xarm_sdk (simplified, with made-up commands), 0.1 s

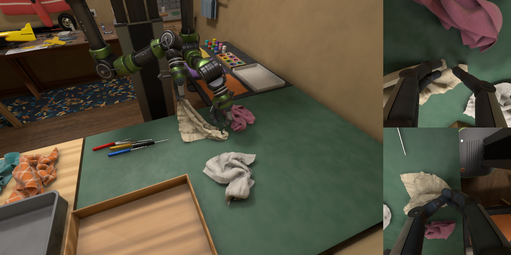R 321 89 137, 0 0 -100, -100 4 0, 0, tips 0 -4 144, 12 -2 146, -12 5 147. L 464 233 56, 1 0 -100, 88 47 1, 20, tips 0 19 145, 12 -18 147, -12 -18 146. Base. Camera 985 -63 600, -69 21 -70, 32 95 -4
right.set_servo_cartesian([321.2, 89.2, 136.8, -179.9, 0.1, -92.0])
right.set_gripper_position(0)
right.move_thumb(0.0, -4.3, 144.4)
right.move_index(11.5, -2.1, 145.8)
right.move_middle(-11.5, 4.7, 147.0)
left.set_servo_cartesian([463.8, 233.2, 56.1, 179.6, 0.3, 117.8])
left.set_gripper_position(132)
left.move_thumb(0.0, 18.9, 145.2)
left.move_index(11.5, -17.8, 146.7)
left.move_middle(-11.5, -17.9, 146.1)
base.move(0.0, 0.0, 0.0)

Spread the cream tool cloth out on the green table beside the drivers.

right.set_servo_cartesian([321.6, 89.2, 136.7, -179.9, 0.1, -91.9])
right.move_thumb(0.0, 20.4, 129.0)
right.move_index(11.5, -20.7, 134.7)
right.move_middle(-11.5, -17.7, 134.1)
left.set_servo_cartesian([454.7, 234.2, 53.1, 179.8, 0.3, 117.8])
left.set_gripper_position(149)
left.move_thumb(0.0, 20.3, 145.7)
left.move_index(11.5, -19.0, 147.1)
left.move_middle(-11.5, -19.1, 146.5)
base.move(0.1, 0.2, 0.0)
